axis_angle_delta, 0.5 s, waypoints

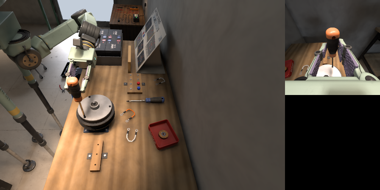R 526 -361 261, -19 -93 -33, -98 20 1, 32. Camera 649 -766 636, 18 66 -73, 98 -19 7

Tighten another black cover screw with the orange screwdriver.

position: 0.0 0.0 -0.3; gripper: 0.0
